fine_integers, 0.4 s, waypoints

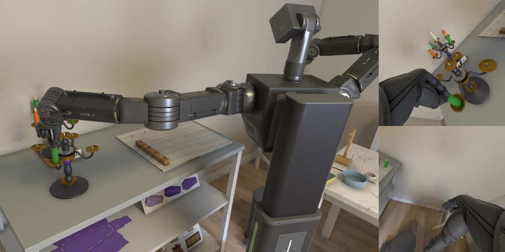R 480 -301 1185, 0 0 -100, 100 0 0, 81, tips 13 -10 103, 18 89 104, 3 90 105, -11 90 102, -24 88 86. L 93 776 1063, 0 1 -100, -91 -42 -1, 0, tips 12 -36 104, 19 -40 105, 4 -42 103, -8 -35 47, -18 -35 43. Base. Camera -803 595 1543, 87 -25 -42, -24 -97 9
48027,-30082,118473,-22209,-22213,-2,8060,1254,-1035,10329,1775,8899,10427,331,8962,10528,-1055,8990,10218,-2367,8784,8576,9335,77629,106338,-26399,16880,19,0,1159,-3552,10388,1926,-4035,10461,424,-4211,10316,-849,-3528,4737,-1825,-3531,4293,0,0,0

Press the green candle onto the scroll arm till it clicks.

48118,-29939,118473,-22211,-22211,24,8060,1252,-1034,10329,1776,8898,10428,330,8961,10528,-1056,8989,10218,-2368,8783,8577,9519,77435,106445,-26428,16979,50,0,1359,-4295,10136,1840,-3771,10354,452,-3989,10282,-858,-3545,4715,-1796,-3532,4289,5,-2,-3
